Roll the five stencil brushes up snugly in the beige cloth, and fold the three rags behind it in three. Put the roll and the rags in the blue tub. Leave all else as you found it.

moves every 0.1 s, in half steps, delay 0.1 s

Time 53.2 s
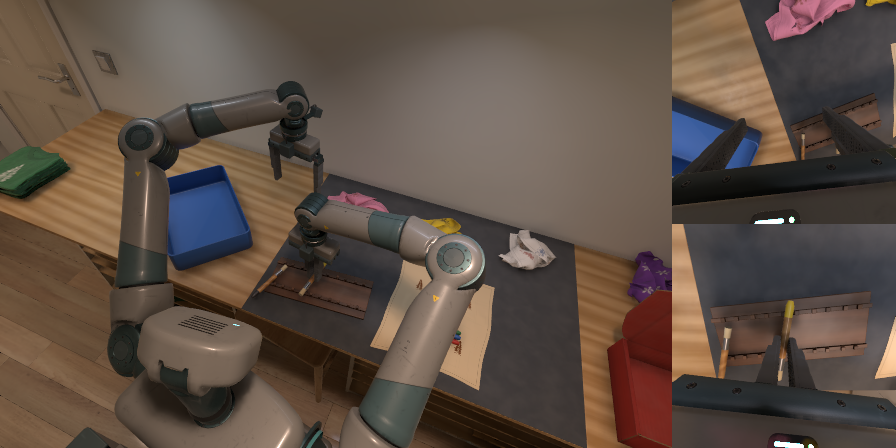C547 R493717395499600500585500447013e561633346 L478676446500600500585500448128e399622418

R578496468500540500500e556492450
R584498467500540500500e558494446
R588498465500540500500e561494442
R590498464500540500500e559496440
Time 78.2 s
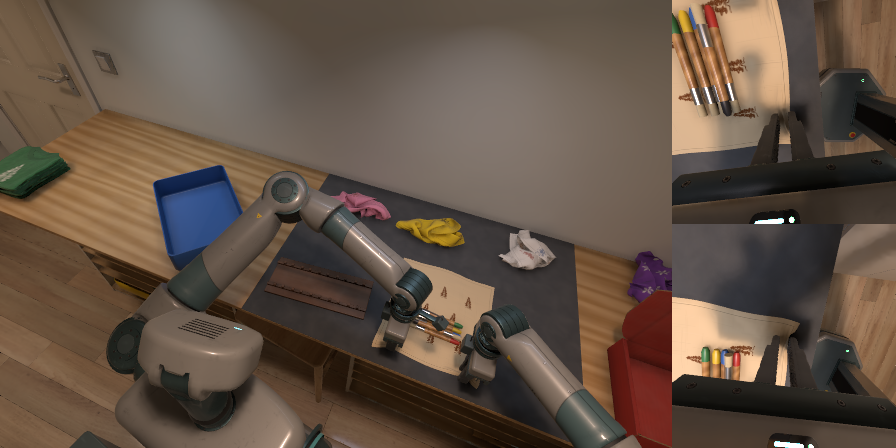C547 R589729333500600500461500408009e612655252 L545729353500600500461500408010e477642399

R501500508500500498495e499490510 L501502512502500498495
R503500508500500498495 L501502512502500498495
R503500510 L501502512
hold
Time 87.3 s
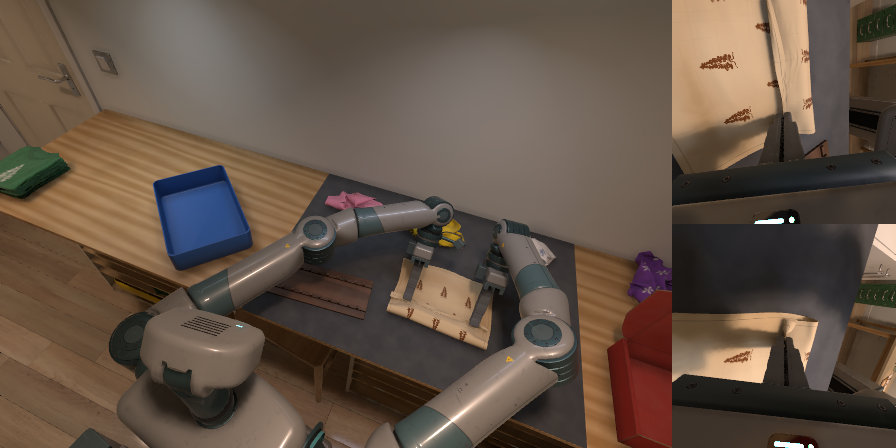C547 R603727366478584450467446423003e599654317 L559727386478584450467446423002e492673394

R496498500
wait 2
R496498500
L492498497
hold
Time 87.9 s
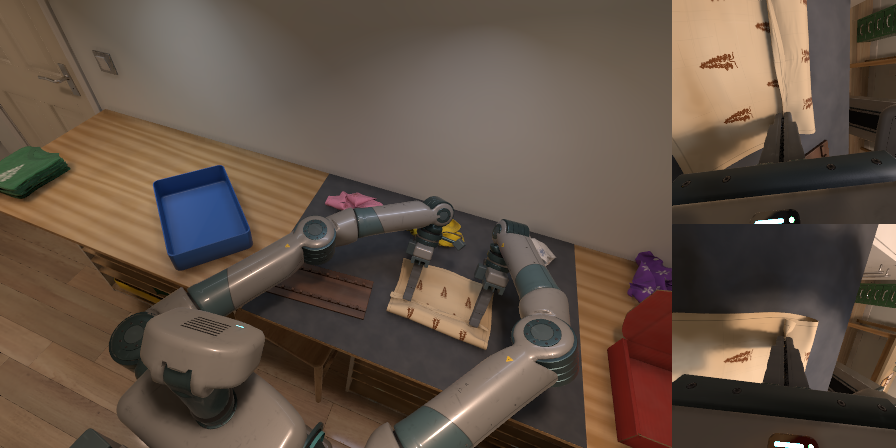C547 R603727366478584450467446423003e599655317 L559727386478584450468446423002e492673394

hold
R496498498
hold
hold
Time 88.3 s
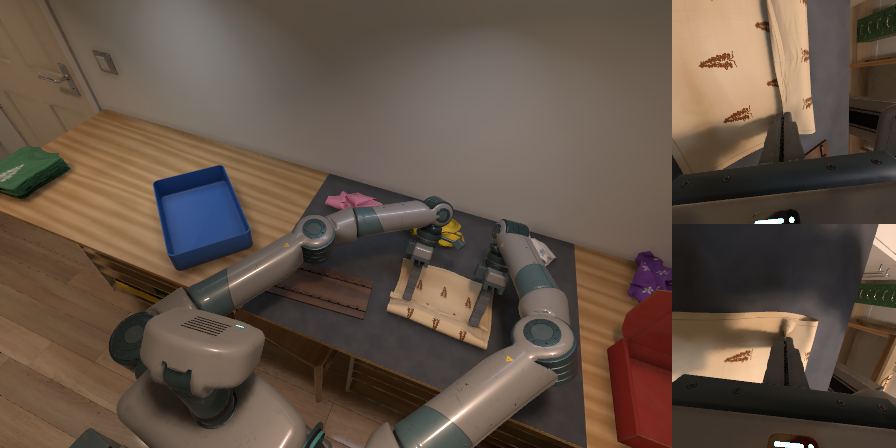C547 R602727366478584450467446423003e599655318 L559727386478584450468446423002e491673394

hold
R496498500500500500505 L494498497500500498505
R498496500
R498496500500500500508 L496496500500500500505
hold
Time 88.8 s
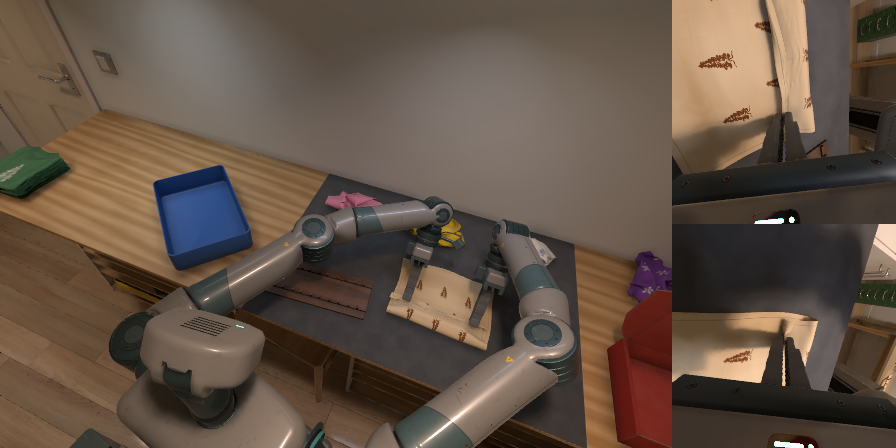C547 R602727366478584450467446423005e599655317 L559727386479584450467446423005e491673395

R498496500500500498506 L496496500500500500506
R498494500
R498494502 L496496502
R498490504504500498500 L496490502504500498500e505488492
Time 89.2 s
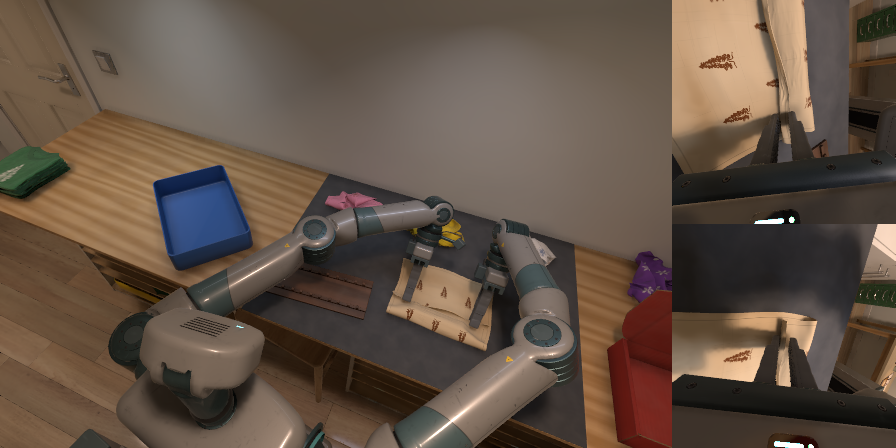C547 R603726366478584450467446423016e599654318 L559726386479584450467446423016e492673394

R499482506508500497500 L498482504508500497500
R499474506513500495500 L498474504513500493500
R501470508515500494503 L497470506515500494504
R499470508515500494500 L497472506515500492500
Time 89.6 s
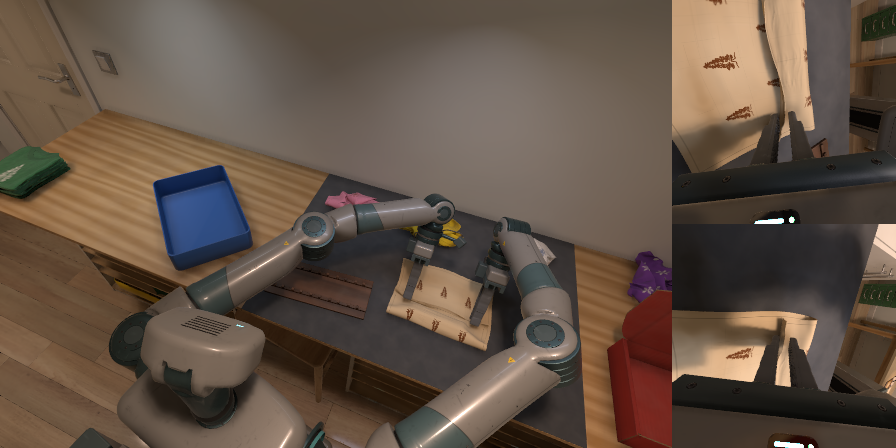C547 R603724367479586453466449421017e599653316 L560724387480586453467449421016e491669395

R501474508515500494500 L499474508515500494500
R500480504511500495500 L498482504511500495500
R500488502506500497500e498490496 L498488502
hold
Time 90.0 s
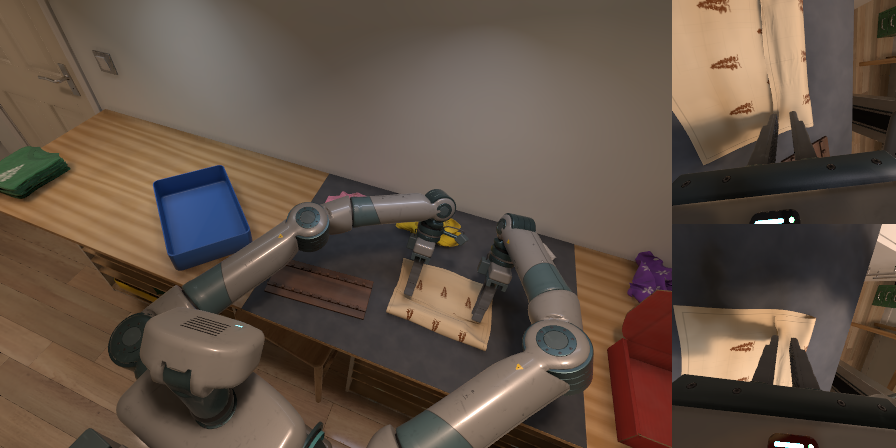C547 R603720369482590460465456417020e600649312 L560720388483590460465457417020e488664397

hold
hold
hold
hold
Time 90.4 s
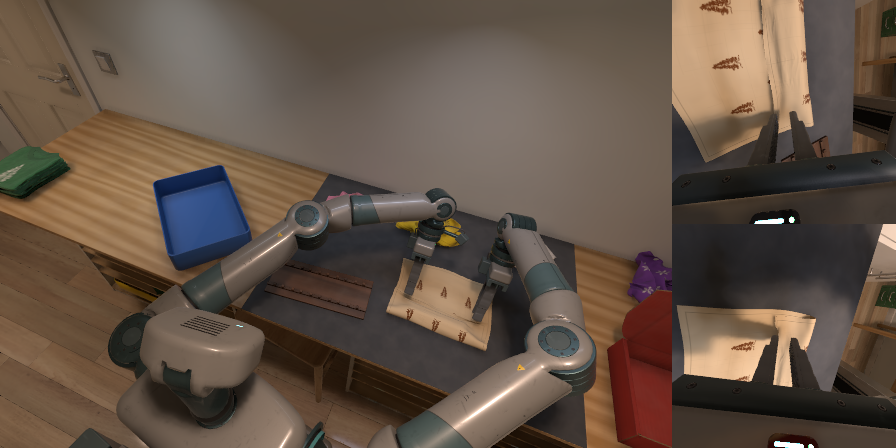C547 R604720369483591461464458417020e600648311 L560720388483591461465458416020e487663397

R494492497506500497505 L488492501506500497500
R492488499513500493510 L476488501513500493500
R490480497519500490500 L463480504517500492500
R486476496521500490505 L453474503517500492500e441454546
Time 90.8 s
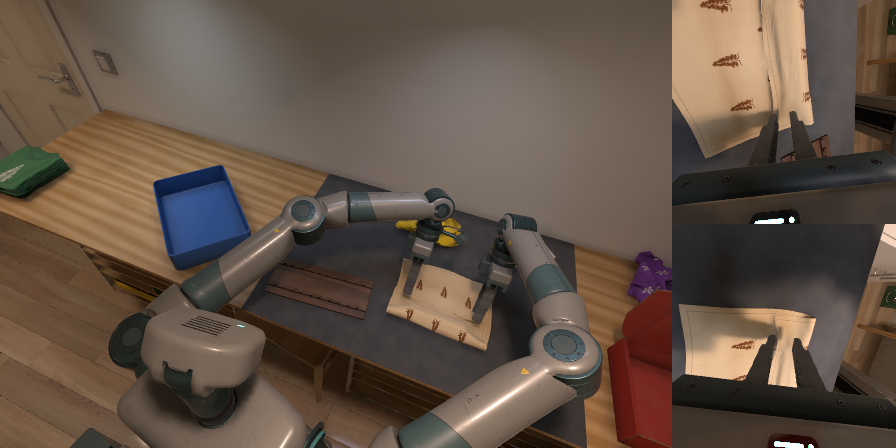C547 R603719369485592465464462415030e601647309 L558719389485592465464462415020e485662400

R485472494521500490500 L449472503517500492500e437450541
R483472494521500492505 L445472502517500492500
R483474494521500490500 L443474502517500492500
R480478496521500490506 L441476504517500492500
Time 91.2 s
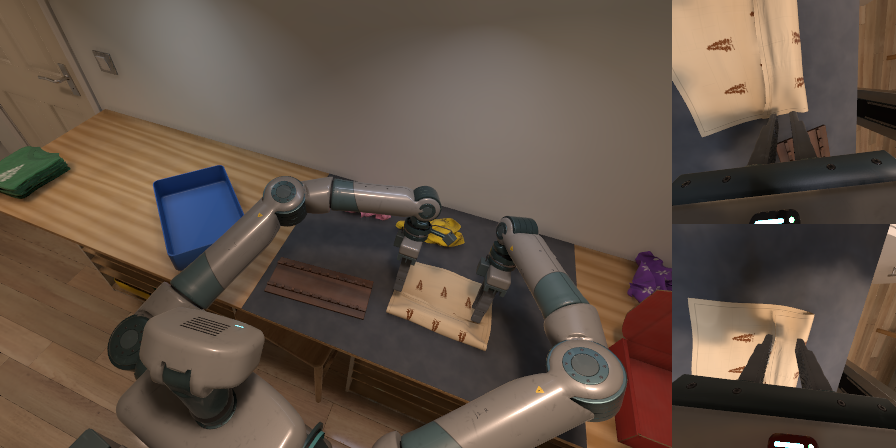C547 R601715368490597476462474411040e603643300 L551715389489596475463472411020e474653408

R476484495521500490500 L439480501517500492500
R470492495521500492505 L436486499515500494500
R462496494521500492500e507490456 L434490497513500495500
R456498495521500492506 L432494497513500495500
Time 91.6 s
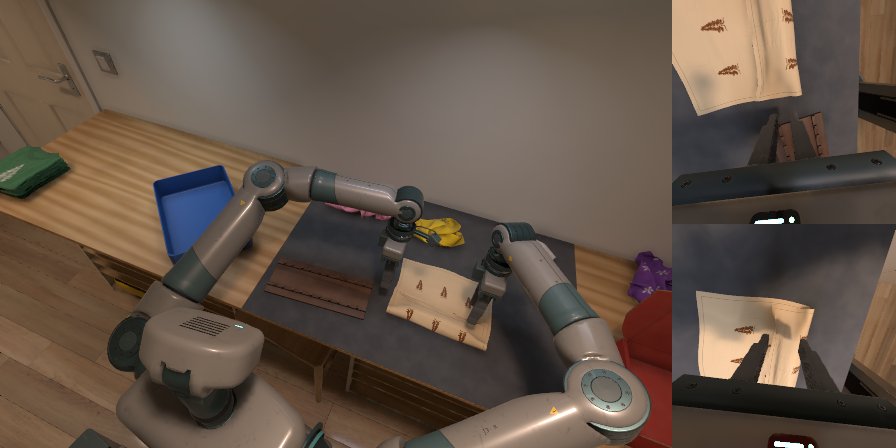C547 R598713367495599488461487409051e605640292 L541712389493598484462483409020e463646413

R452498495521500492500 L430494496513500495500e437468521
R450498497521500492505 L428494496513500493500
R448498496521500492500 L432496497513500493500
R448498496521500492506 L436496497513500495500
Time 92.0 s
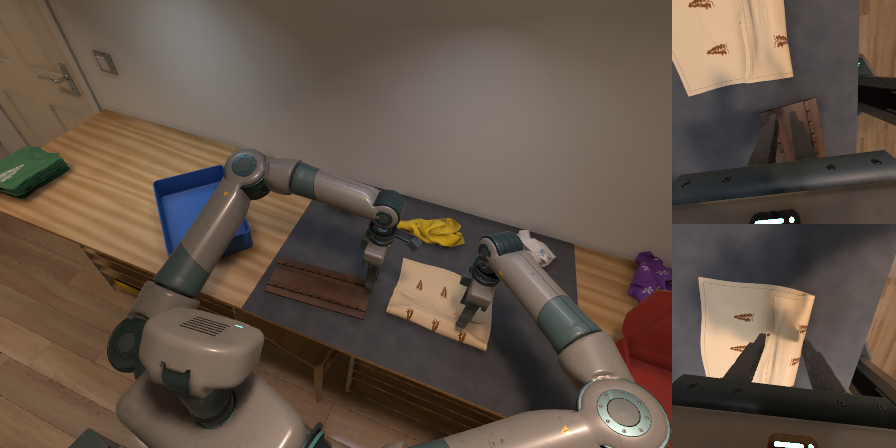C547 R591713367500600499461499408062e605639284 L531712389497600491461491408020e452641417

R448496496519500492500 L446496498513500495500
R450498499519500492505 L456496499513500495500
R454496499521500492500 L470498499
R458496499521500492505
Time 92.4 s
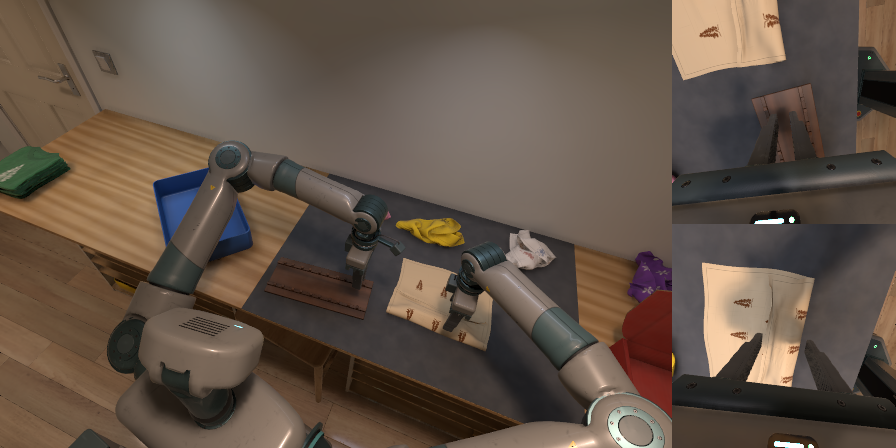C547 R583713366505599510461512409073e606638279 L522711389500600499461499408020e444637419

R464496500521500492500e498494480
R470498499519500492500 L496498500
R478498500
hold
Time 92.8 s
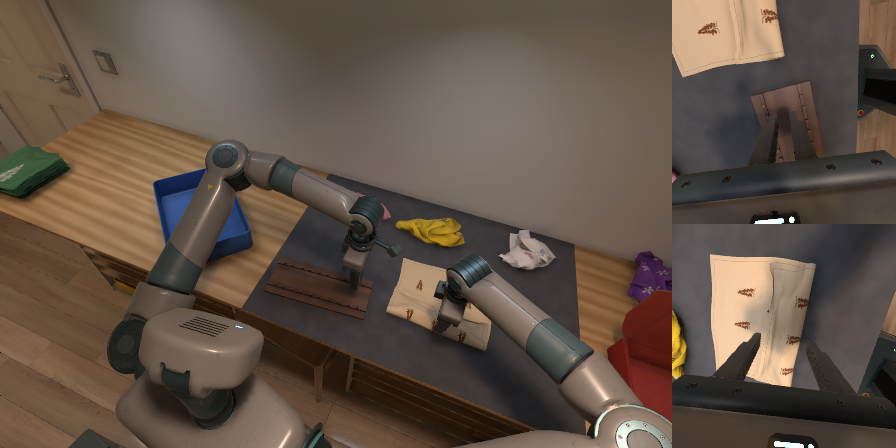C547 R578713367510597522462524411078e606637275 L521712389500600500461500408020e442636419

hold
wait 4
L500498500
L500498500502500500500
hold
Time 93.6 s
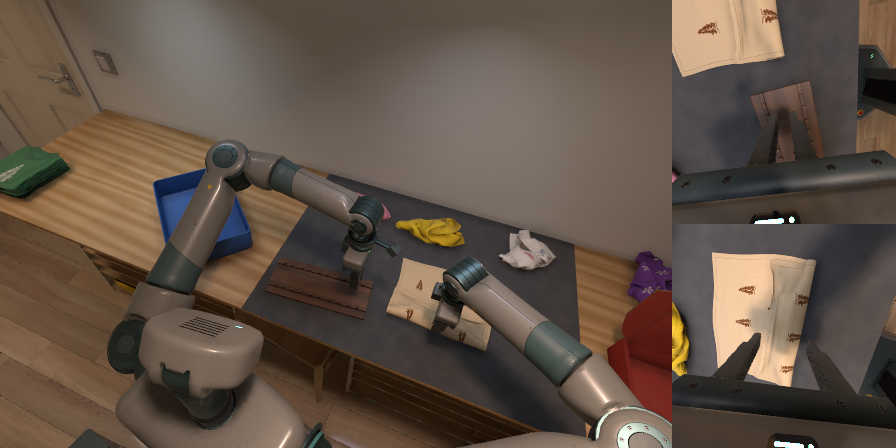C547 R577713367510597523462525411078e606637275 L521711389500600500461500408020e442636419

hold
hold
R498506502494500501500
R500514504487500505496
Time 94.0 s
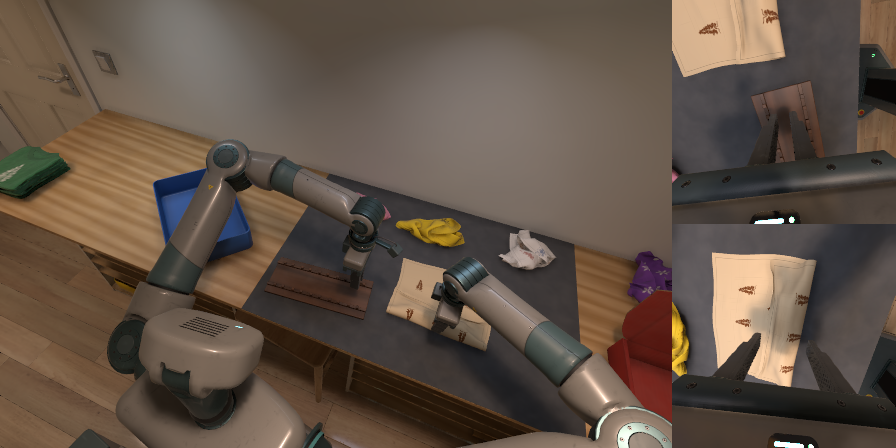C547 R577713367510597523462525411078e606637275 L522711389500600500461500408020e443636419

R501524506483500508500
R501530508481500508500
R503534508481500508500
R501534508481500508500
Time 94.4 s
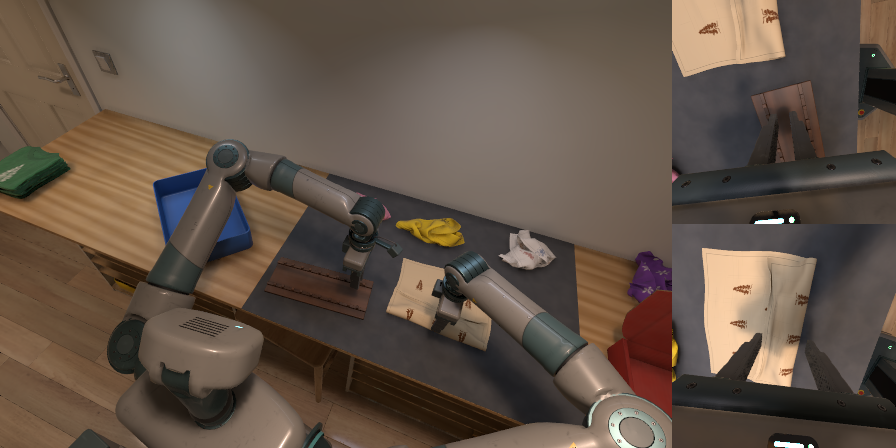C547 R577717368507599515461517409074e606638280 L522711389500600500461500408020e443636419

R499530506485500506500
R498526502487500505500
R498524500492500503500
R498522500494500503500
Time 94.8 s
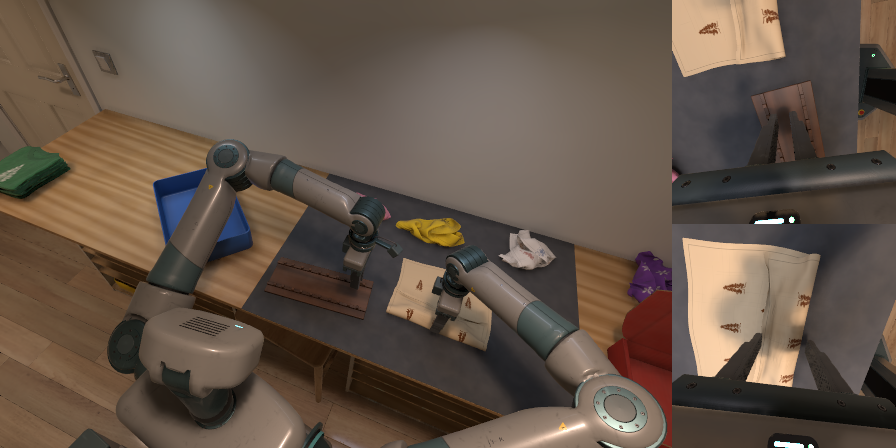C547 R578722369503600506461507408074e605639286 L522711389500600500461500408020e443636419

R498522500496500502500e498506522
R498520500494500501500
R498518500494500501500
R496512500
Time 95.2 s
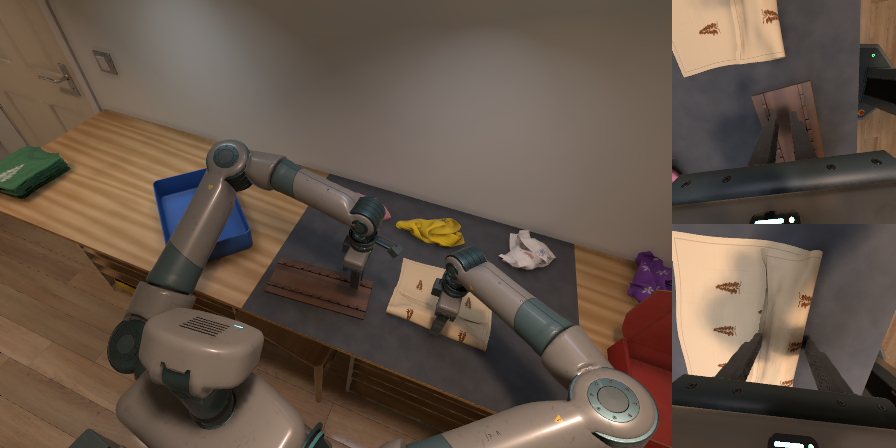C547 R578726369501600502460503408074e605641289 L522711389500600500461500408020e443636419

R498508500498500502500
R498502498
hold
hold
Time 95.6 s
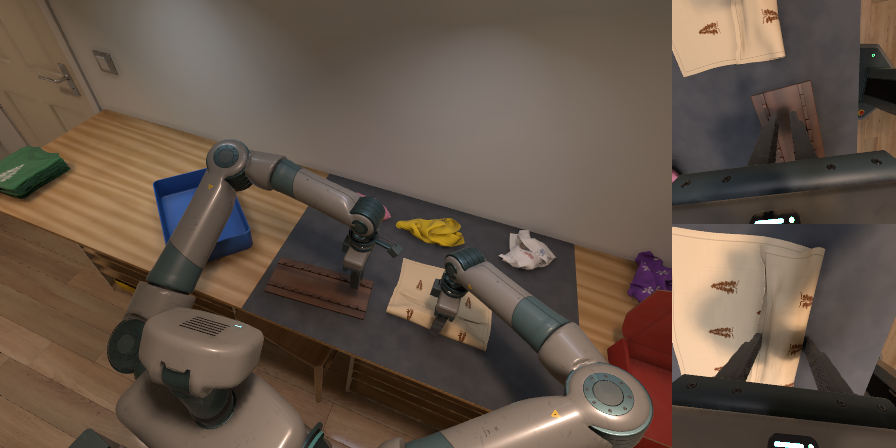C547 R578728369500600500460500408074e605641290 L522711389500600500461500408020e443636419

hold
R496498500500500500495
hold
R496498498
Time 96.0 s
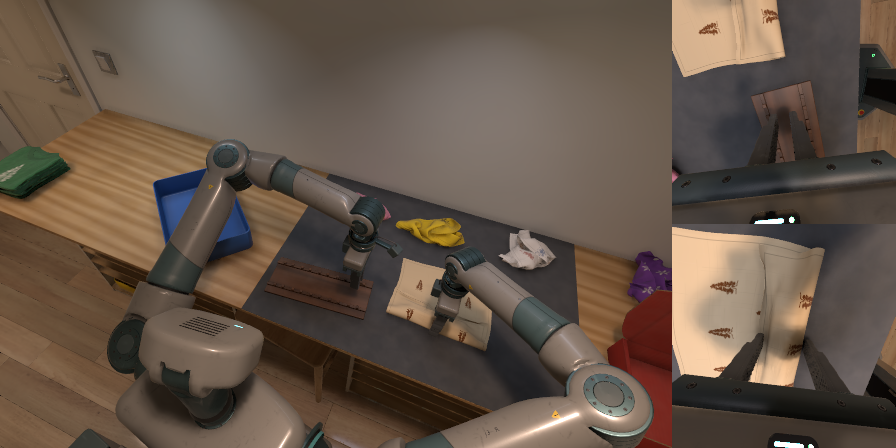C547 R578728369500600500460500408069e605641290 L522711389500600500461500408020e443636419

hold
R496498498500500500495
R496496498
R494498495500500500495
R495498493
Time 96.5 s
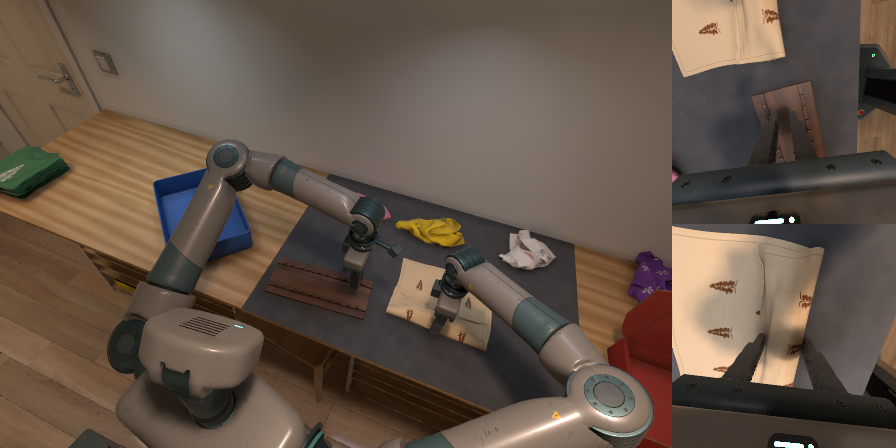C547 R577728368500600500460500408064e605642290 L522711389500600500461500408020e443636419

R495498491500500500495
R495498491
R495498491498500500495
R495498491
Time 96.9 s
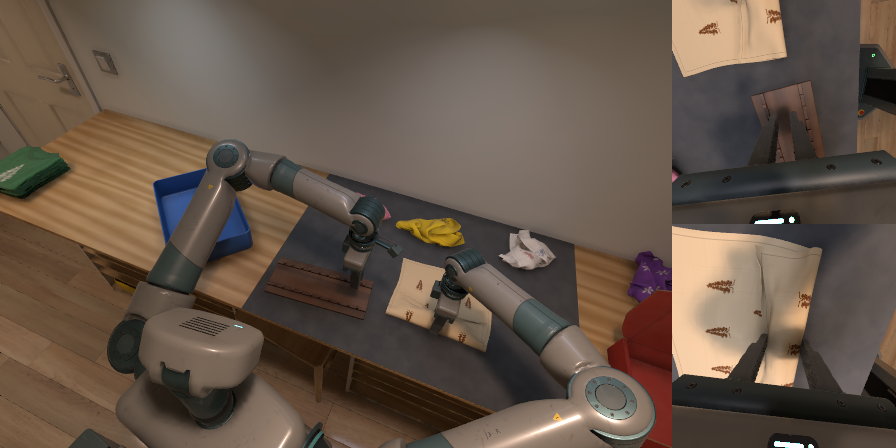C547 R577728367500600500460500408056e606642289 L522711389500600500461500408020e443636419

R495498493498500500495
R495498493
R494498495500500500500
hold
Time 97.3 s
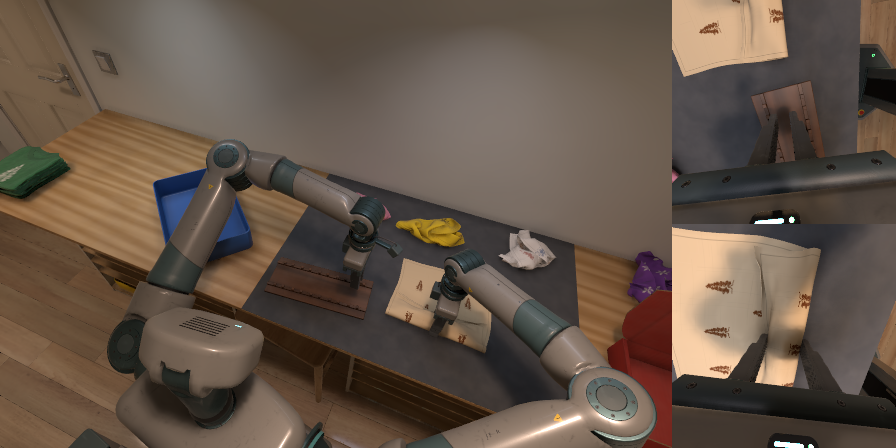C547 R577728367500600500461500408055e606641289 L522711389500600500461500408020e443636419

hold
hold
hold
R498496500496500502500
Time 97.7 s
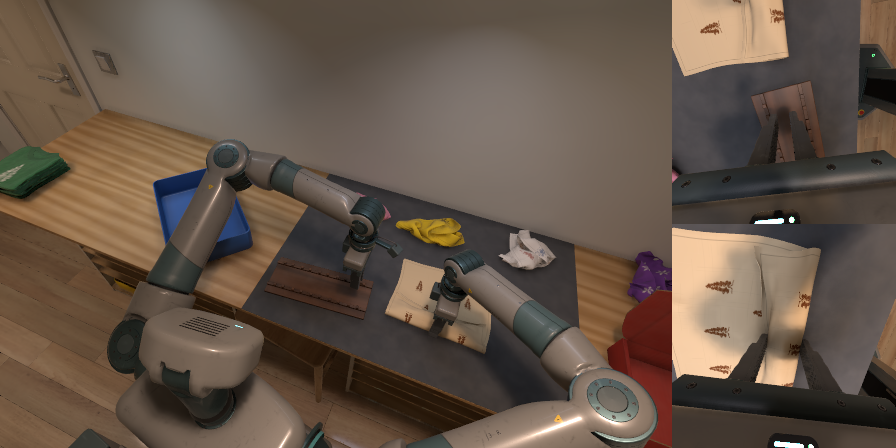C547 R577728366500600500461500408055e606642288 L522711389500600500461500408020e443636419

R498492498490500503500
R496490498483500506500
R496488498481500508500
R494488497479500510500
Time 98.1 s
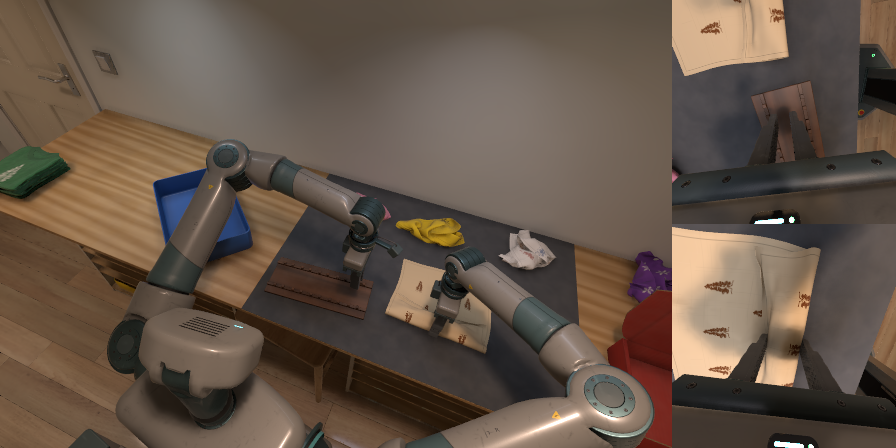C547 R577727366498600496461495408055e605641291 L522711389500600500461500408020e443636419

R494488495477500512500
R494488495475500511500
R496486496473500511500
R496486496471500511500e481506560
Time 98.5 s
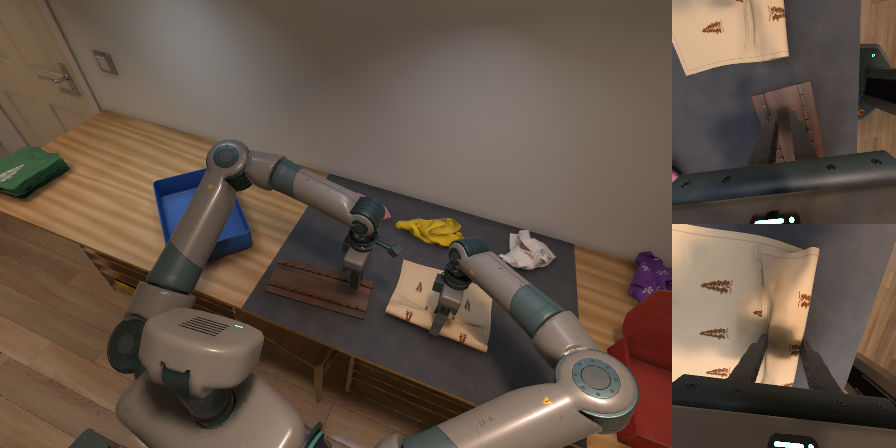C547 R576726366492598483461481410055e604642297 L522711389500600500461500408020e443636419

R494486495468500513500e479508562
R494486495468500513500e479512564
R494486495468498513500e479516564
R495488493468500515500e479520564
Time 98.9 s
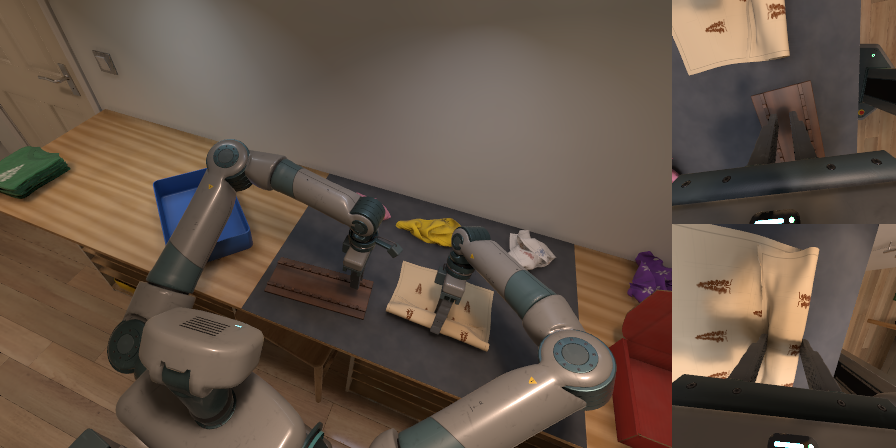C547 R576724365485593466463463415055e601643306 L522711389500600500461500408020e443636419

R495488493468500515500e479524564
R497488494468500513500
R496488496468500513500
R494488495468500513500
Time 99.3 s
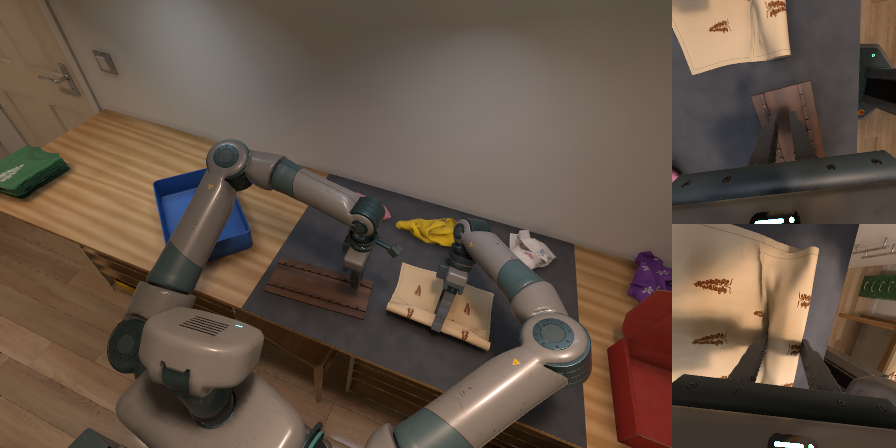C547 R576723364478584451467446423055e598646315 L522711389500600500461500408020e443635419

R494488495470500513500
R495490493471498511500
R496490496473498511500e468520557
R495492493475498511500e455498561
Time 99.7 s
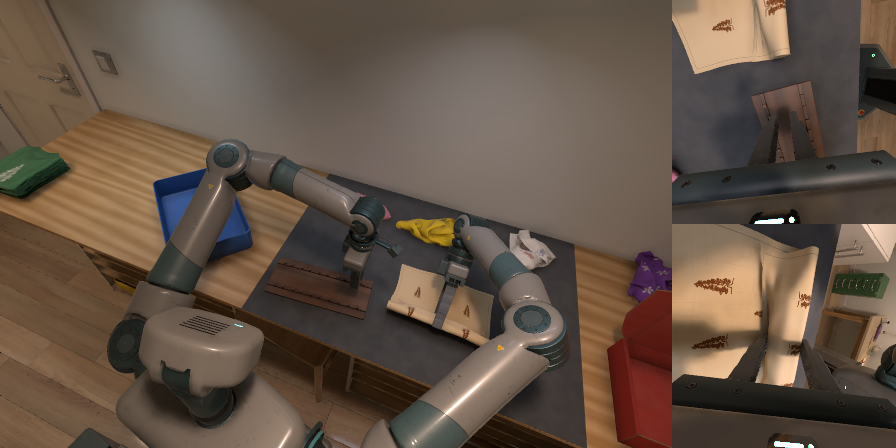C547 R575721364473573437471432433055e595651323 L522711389500600500461500408020e443635419

R496494496477500510496e441478566
R496494498483500506500e446478556
R496494498490500503496
hold
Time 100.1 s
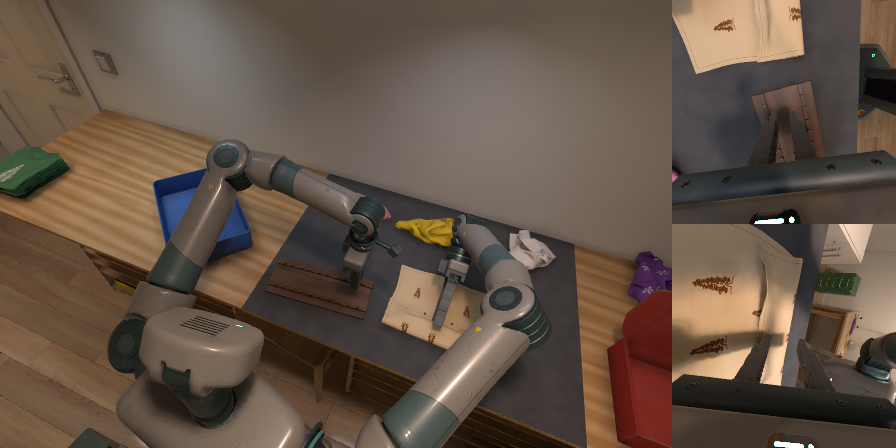C547 R575720363469562428476421443046e587649332 L521711389500600500461500408020e443635419

R498498498498500500496
R498498498500500500500
R498498498500500500496
hold
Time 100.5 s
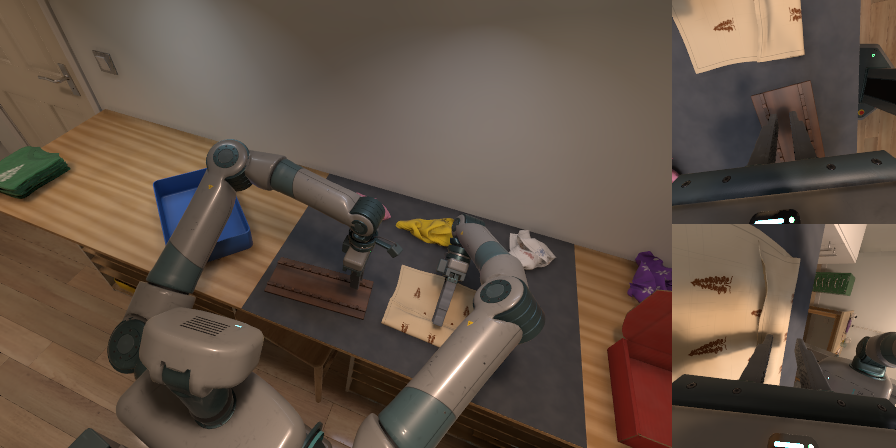C547 R575720363469560426476420445038e585648334 L522711389500600500461500408020e443636419

hold
R502492504504500498503 L502498502
R505488511508500497500e502502498 L507498507500500500503
R510480517513500495500e502498498 L515500512
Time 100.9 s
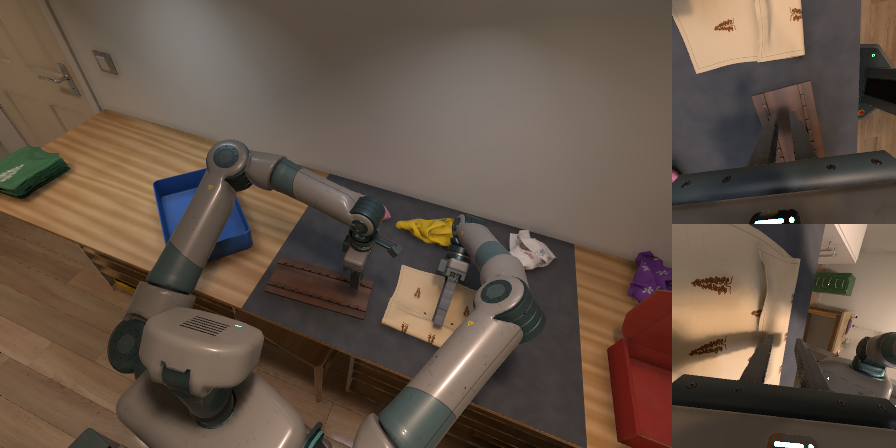C547 R575720363469561427476421444037e585648333 L522711389500600500461500408020e443636419

R514478522513500493500 L519500514500500500503
R517476524513500493500 L522500517
R519478526515500494500 L524500519
R525484529519500492500 L526500521
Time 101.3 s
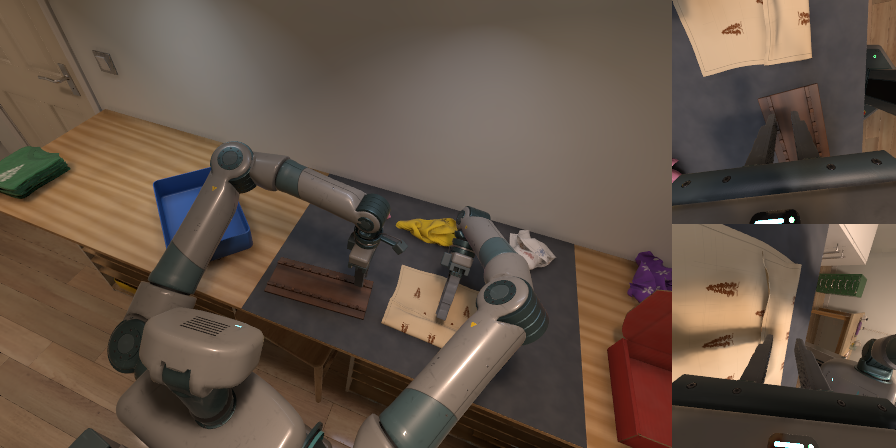C547 R578717367471567432474426439037e586646332 L525712391499600500461500408024e445637418

R533492530525500489500 L528500521
R539498530528500487500 L536502522
R545500531530500487500 L542504521500500500504
R549502531532500487500 L550504524
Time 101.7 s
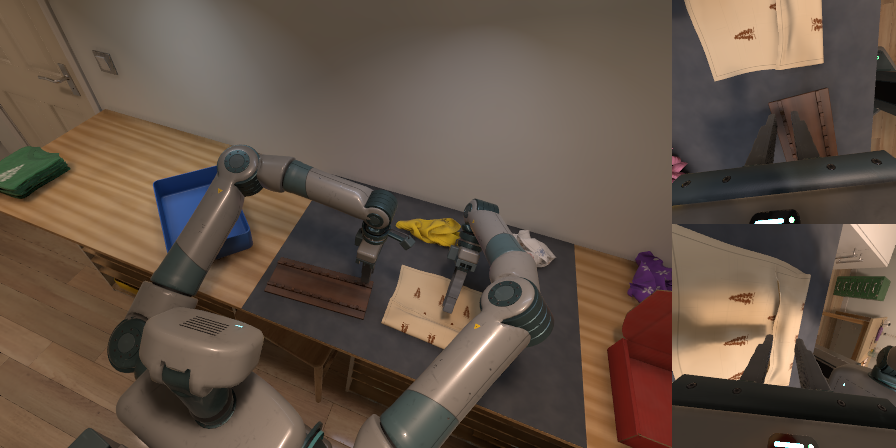C547 R583716372475577441470436429037e586643330 L530712395499600500461500408024e448639418

R553500532532500485497 L554504524
R555500532532500485500 L560504525502500498500e551516479
R555500532532500485500e521502474 L562504523e555518476
R555500532532500485500e523506472 L564506523e559520472
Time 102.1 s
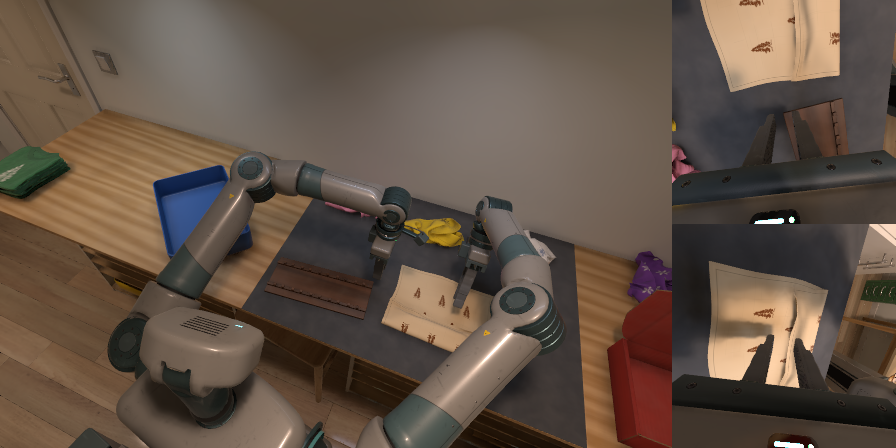C547 R592716378481587455466451420034e588641325 L540713399499600500461500408028e455642415

R555500532532500485500e526510469 L566506523500500498503e563526473
R553500532532500485500e526508469 L566506525e564528469
R551498532532500485500e526510465 L564506525
R545498529532500485500e526508463 L560508523
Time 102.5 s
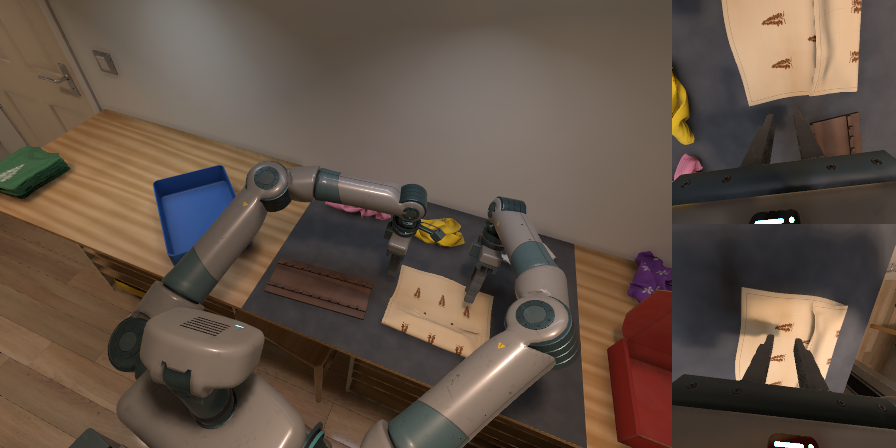C547 R601717383488595471463469413034e593641319 L551714403499600500461500408031e465645411

R541498527530500487500e526512463 L558508520
R534504522525500489500e523514470 L554508518
R526512519519500492500 L548510517502500500503
R520520516515500494500 L537514514
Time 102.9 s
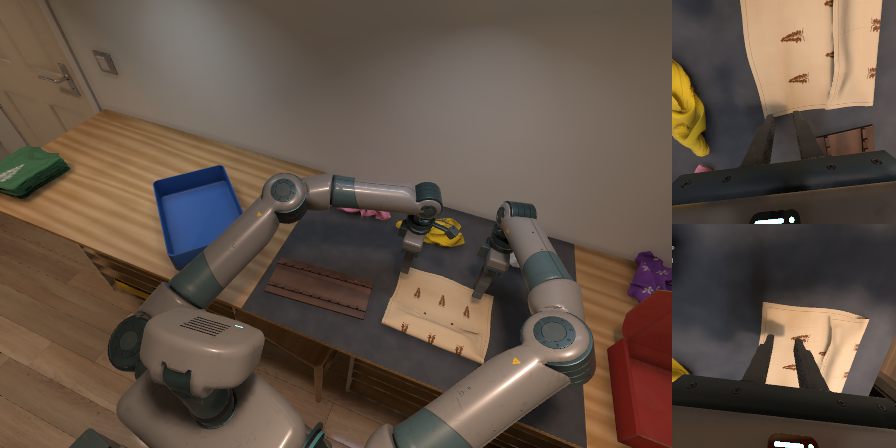C547 R608717387494599487461486409034e597642313 L560716407499600500461499408031e474649405

R517526514513500493500 L529518511
R515528514513500495500 L523524509
R513528511513500495500 L519526506
R511526509513500495500 L518528504
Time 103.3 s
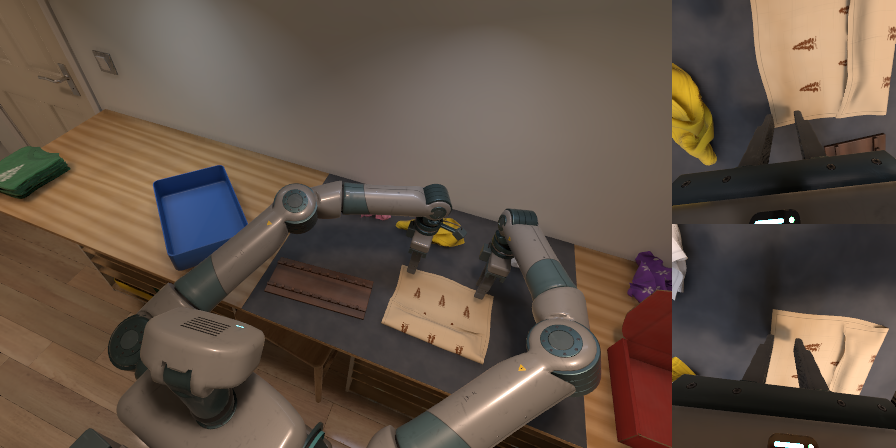C547 R612721390497600494461493408034e599644310 L566719409499600500461500408034e481653401

R509522507511500495500 L513528505
R506514505 L511526505500500498500
L510520503
R498500502502500498500 L504512502
